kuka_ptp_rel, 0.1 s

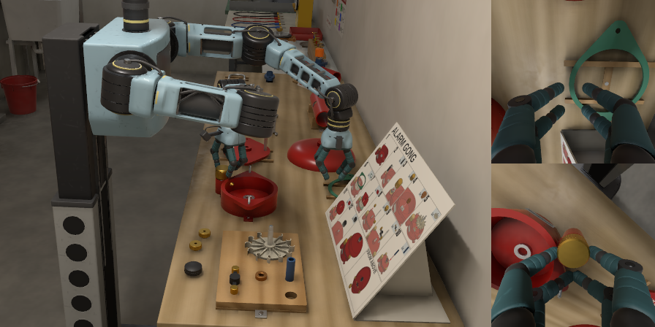R joints 83 7 -101 113 79 -82 -20, 285 53 68, 0 0 -100, -60 80 0, 35, tips 18 -25 131, 19 26 131, -19 6 125, -19 -6 125. L joints 91 8 -112 55 -77 72 45, 575 64 63, 0 0 -100, 100 1 0, 24, tips 19 20 131, 19 -20 131, -19 -20 131, -19 20 131. Torso joints 770. Base. Camera 335 -1371 733, 0 91 -41, 100 2 4

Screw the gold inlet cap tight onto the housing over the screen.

R: PTP_REL {A1 -0.92, A2 0.92, A3 0.55, A4 1.01, A5 -1.19, A6 -1.10, A7 12.65}
R: GRIP(20.6)
L: GRIP(23.7)
